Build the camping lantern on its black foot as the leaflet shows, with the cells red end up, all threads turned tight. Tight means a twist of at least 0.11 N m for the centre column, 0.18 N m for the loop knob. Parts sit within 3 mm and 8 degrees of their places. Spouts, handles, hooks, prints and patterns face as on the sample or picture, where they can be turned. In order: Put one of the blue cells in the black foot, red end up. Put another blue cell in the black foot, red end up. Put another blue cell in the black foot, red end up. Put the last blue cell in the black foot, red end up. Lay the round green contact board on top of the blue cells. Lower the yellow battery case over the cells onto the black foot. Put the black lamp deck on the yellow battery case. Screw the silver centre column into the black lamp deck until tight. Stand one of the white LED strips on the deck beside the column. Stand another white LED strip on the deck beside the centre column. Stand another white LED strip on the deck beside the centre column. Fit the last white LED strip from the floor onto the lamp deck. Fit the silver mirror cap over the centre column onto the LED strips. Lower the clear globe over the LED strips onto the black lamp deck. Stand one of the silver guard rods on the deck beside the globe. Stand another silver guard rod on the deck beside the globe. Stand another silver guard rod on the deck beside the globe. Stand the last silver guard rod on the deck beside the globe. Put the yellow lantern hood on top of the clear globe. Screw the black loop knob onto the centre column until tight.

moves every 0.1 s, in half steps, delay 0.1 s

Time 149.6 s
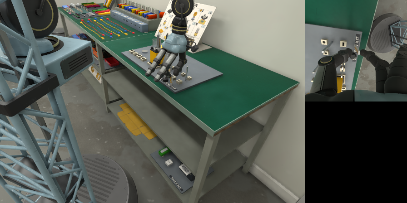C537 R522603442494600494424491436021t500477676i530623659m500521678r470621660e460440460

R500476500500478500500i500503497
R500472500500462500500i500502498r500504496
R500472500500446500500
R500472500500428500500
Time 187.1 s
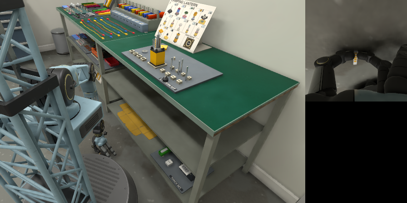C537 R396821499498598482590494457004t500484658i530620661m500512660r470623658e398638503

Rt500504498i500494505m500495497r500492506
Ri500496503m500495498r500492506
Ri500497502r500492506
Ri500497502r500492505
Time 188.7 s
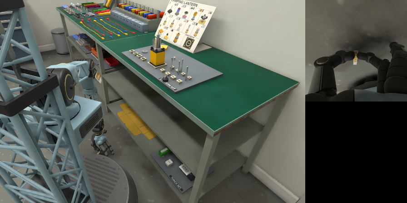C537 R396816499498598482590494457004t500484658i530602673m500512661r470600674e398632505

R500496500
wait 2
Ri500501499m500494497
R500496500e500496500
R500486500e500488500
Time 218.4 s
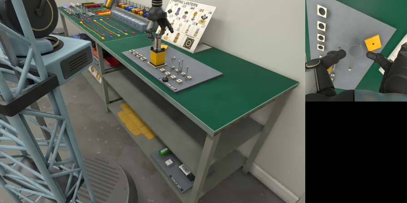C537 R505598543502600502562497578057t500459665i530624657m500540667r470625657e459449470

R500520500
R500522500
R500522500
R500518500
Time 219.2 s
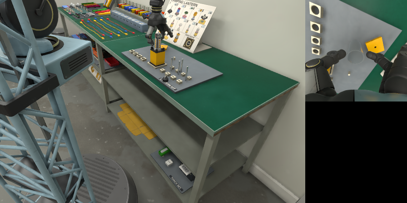C537 R505604543502600502562497578057t500459665i530624657m500539667r470625657e461452472

Rt500505493m500495493
Rm500495493
Rm500495496
Rm500495499
Rm500495500
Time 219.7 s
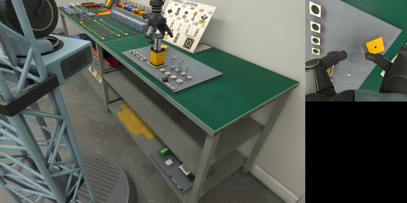C537 R505604543502600502562497578046t500464658i530624657m500533660r470625657e461452472

Rt500499503m500498499
R500498500t500501504i500498502m500495497r500496504
R500486500t500505503i500494505m500491496r500493506
R500474500t500507500i500491508m500490496r500493506
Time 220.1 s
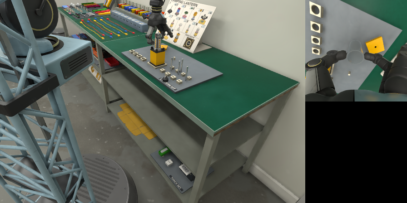C537 R505603543502600502562497578044t500463661i530622659m500530659r470622659e461452472

R500466500t500508497i500491507m500490497r500492506
R500470500t500509494i500492506r500492506
R500482500i500492506m500490498r500492506
Ri500492505r500492505
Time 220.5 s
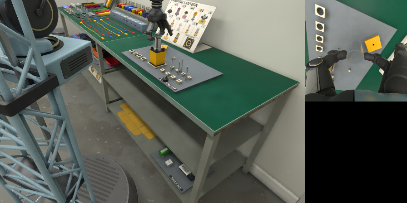C537 R505597543502600503562497578042t500465659i530612667m500530659r470613667e459449470

Ri500493505r500492505
Rt500506497i500496502m500488496r500492505
R500496500i500496502r500492505
R500486498i500501499r500493504
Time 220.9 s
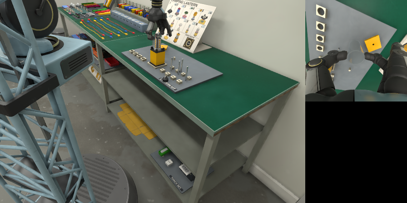C537 R505597543502600502562497578042t500465658i530603673m500531660r470603673e459448470

R500470498
R501446490
R500428480
R500412458500502500500
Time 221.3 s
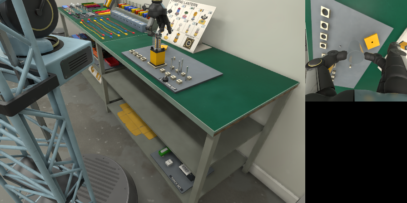C537 R505587541502600503562497578042t500465658i530603673m500530660r470599675e457442465

R500404440500504500500m500489496r500498500
R502406420500504500500
R501412410500504498500i500504497r500498501
R502420404498504498500r500497501
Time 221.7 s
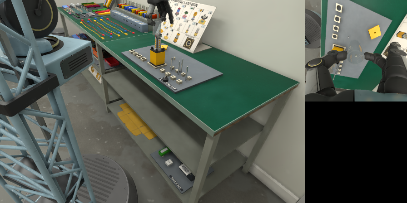C537 R505569526503600504564495577042t500465658i530603673m500530660r470597675e451428449

R502426400498506500500
R502440402498506500500
R501452408498504500500
R500470422498504500500
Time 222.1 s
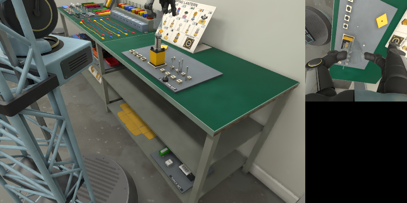C537 R506556506505600504567494574042t500465658i530601674m500530660r470594676e444417433

R500488436
R502512456498502500500
R502526476498502500500
R499532490
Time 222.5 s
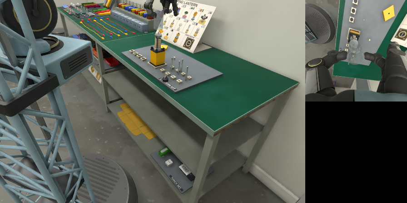C537 R506556497505600503568494573042t500465658i530601674m500530660r470594676e442415428

R500528496
R500516498
hold
hold
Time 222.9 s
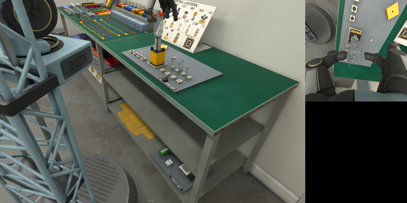C537 R506560496505600503568495573042t500465658i530601674m500530660r470594676e444416429

hold
R500502502500500498500
R500504502
R498506500502500498500
R500508500
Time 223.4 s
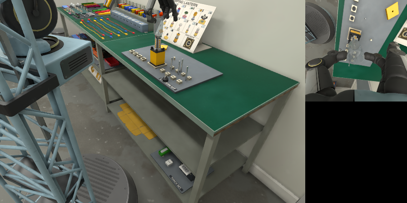C537 R506561496506600503568494573042t500465658i530601674m500530660r470594676e443416430

R500508500
R500508500
hold
hold
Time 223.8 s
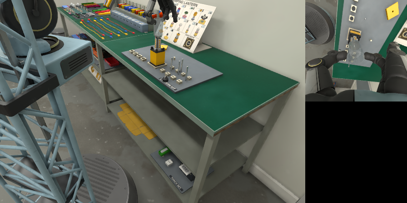C537 R506563496506600504568493573042t500465658i530601674m500530660r470594676e444416430

hold
hold
R500512500
R500526500
R500538502
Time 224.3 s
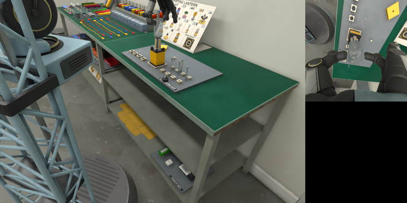C537 R506566496506600504568493573042t500465658i530601674m500530660r470594676e445417431

R500542500
R500544500
R500542500
R500536500
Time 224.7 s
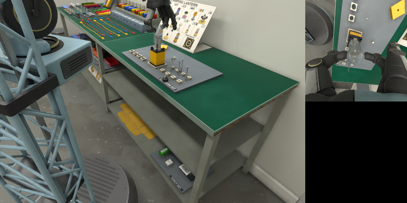C537 R506574496506600503568493573042t500465658i530601674m500530660r470594676e448420436

R500530498
R500516500
R500506500
hold
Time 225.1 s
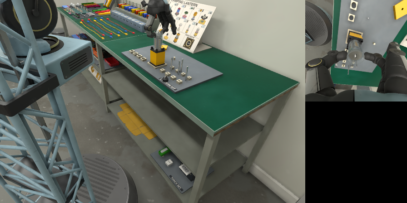C537 R506578496506600504568493573042t500465658i530601674m500530660r470594676e450422438

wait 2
R500502500
R500510500
R500516500
R500518500
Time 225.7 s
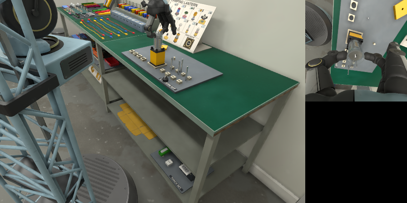C537 R506580496506600503568493573042t500465658i530601674m500530660r470594676e451422439

R500516500
R500510500
hold
hold
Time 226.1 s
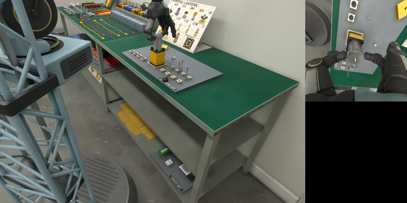C537 R506582496506600504568493573042t500465658i530601674m500530660r470594676e452423440

hold
R500502500t500505498i500506497m500491497
Rt500502499i500502499m500496499
Rt500499500i500499500m500500501
Ri500497502m500501500
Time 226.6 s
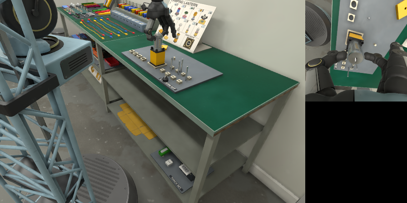C537 R506582496506600504568493573045t500464658i530602674m500531661r470594676e452423440

Rt500499500m500501500
Rt500499500i500497502m500501500
Rt500497501i500504498m500503500r500506497
Rt500493507i500510494m500507505r500513494
Rt500490512i500512492m500511511r500520489
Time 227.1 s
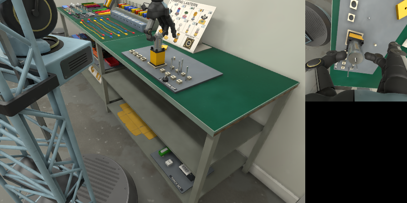C537 R506582496506600504568493573050t500461659i530604673m500535661r470599674e452423440

Rt500493512i500516489m500507511r500519488
Rt500498507i500510493m500505508r500516489
Rt500498504i500508493r500512491
Rt500501501i500506495
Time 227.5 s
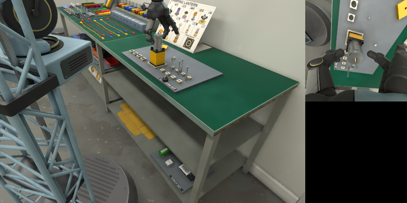C537 R506582496506600504568493573067t500454672i530618663m500544673r470621660e452423440

Ri500507494r500503497
Rt500503498
Rr500501499
Rt500501499r500504496
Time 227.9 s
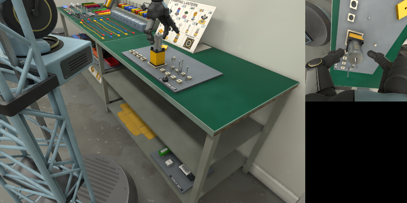C537 R506582496506600504568493573066t500455671i530624658m500544673r470621660e452423440

hold
Rr500504496
Rr500504496
hold
R500498500t500501498m500498498r500503497
R500484498t500504493m500494493
R500468498t500508487m500491487
R505446494500506500500t500510489m500490489
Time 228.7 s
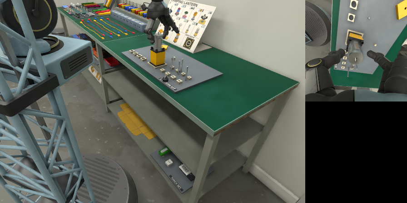C537 R506580496506600504568493573058t500458667i530624657m500540669r470621660e451422439

R511434489500510500500t500508492m500490493
R520446480500516500500t500505497m500490498
R527470473500522500500t500503499m500490499
R536508465500530500500t500503501m500494500
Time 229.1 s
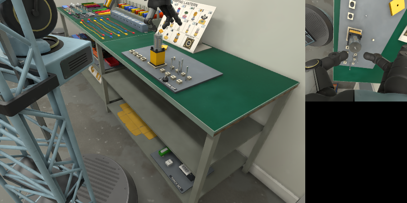C537 R509569493507600503574493567036t500468656i530624657m500527660r470621660e447418433

R542540458502536502500t500505502m500495500
R547574450502540502500t500507501m500495500
R551594449502542500500t500505500m500496500
R542594458500536500500t500504500
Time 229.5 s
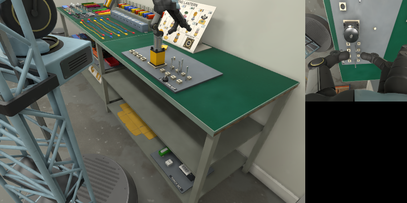C537 R518579484506600503589494545024t500473658i530624657m500521660r470621660e456424438

R531580467500526498500t500503500
R520560478502516498500t500504500
R512544485502510498500t500500499m500499500
R507532493t500502498i500499501m500495498r500502498
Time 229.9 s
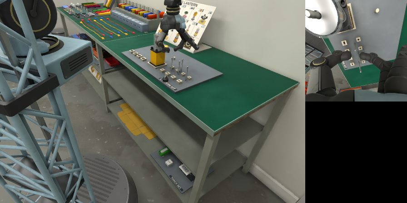C537 R524595478506600502596493529019t500476658i530624657m500519660r470621660e464431443

R500526498500502500500t500502500i500500499m500500501r500504496
R500522502t500502500i500499500m500498499r500503497
R500522500t500502501i500501498m500503501
R500522500i500505496m500502500r500503497
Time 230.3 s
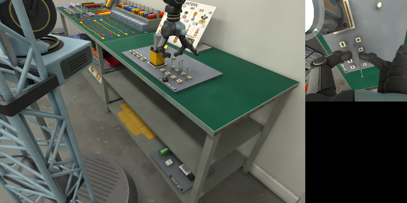C537 R525600478506600502596493527016t500478657i530620661m500517660r470620661e467434445

R500520500i500505496
R500512500r500503497
Ri500503497r500503497
Rr500503497
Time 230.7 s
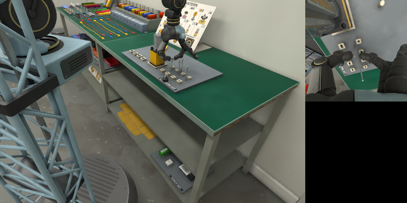C537 R525604478506600502596493527017t500479658i530624658m500519660r470618663e469435446

Rr500503497
Rt500502500m500499500r500508493
Rt500505500m500495500r500508493
hold
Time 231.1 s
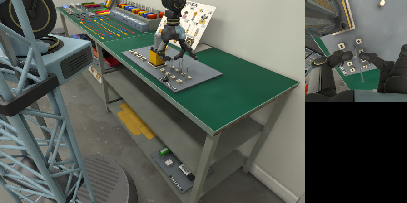C537 R525604478506600502596493527016t500480658i530625657m500519660r470618663e469435446

Rt500504500m500495500
Rt500504500m500495500
Rm500495500
Rt500504500m500495500
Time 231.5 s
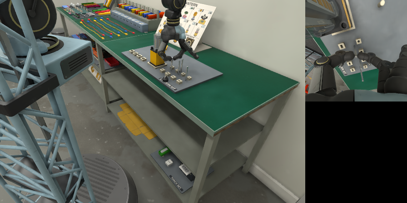C537 R525604478506600502596493527005t500484658i530625657m500513660r470621660e469435446

Rt500500499i500499501m500498499
R500498500t500502497i500495505m500495496r500501499
R500488500t500504496i500493506m500491494r500497503
R500476500t500505496i500493506r500493506
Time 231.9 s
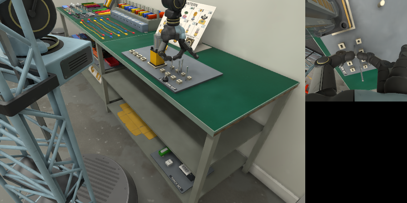C537 R525603478506600502596493527003t500485658i530623659m500511659r470620661e468435446

R500468500t500506497i500492506m500491495r500492506
R500470500i500492506m500491496r500492506
R498480500i500492506r500494504
Ri500492505r500494504
